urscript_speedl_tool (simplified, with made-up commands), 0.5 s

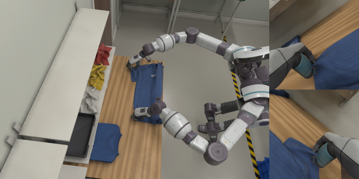R 81 1394 1237, -1 100 0, -99 -1 -10, 9, tips 23 47 150, 30 75 153, 6 79 153. L 129 1393 731, 0 100 0, 100 0 -9, 11, tips 22 -45 151, 30 -74 153, 6 -78 153. Base. Camera 2194, 5 81 58, 100 -7 0

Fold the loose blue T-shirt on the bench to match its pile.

right: speedl(in_tool([0.000, 0.000, 0.000, 0.00, 0.00, 0.00]), a=5)
right: rq_move(255)
right: set_thumb([0.002, 0.020, -0.005])
right: set_index([0.000, -0.016, -0.003])
right: set_middle([0.000, -0.012, -0.002])
left: speedl(in_tool([0.000, 0.000, 0.000, 0.00, 0.00, 0.00]), a=5)
left: rq_move(255)
left: set_thumb([0.002, -0.030, -0.010])
left: set_index([-0.001, 0.022, -0.007])
left: set_middle([0.000, 0.016, -0.004])
set_base([0.000, 0.000, 0.000])
